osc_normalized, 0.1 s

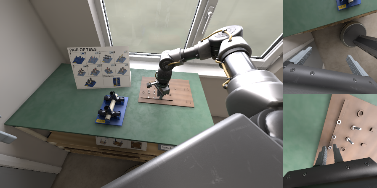R 499 -353 43, 0 0 -100, 100 -1 0, 20. L 420 290 334, 0 0 -100, -87 -50 0, 110. Base. Camera 119 -33 656, 57 -27 -77, -43 -90 0

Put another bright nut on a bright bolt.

[0.002, 0.000, -0.009, 0.000, 0.000, 0.000, 0.63, 0.000, 0.000, 0.000, 0.000, 0.000, 0.000, -1.00, 0.000, 0.000, 0.000]
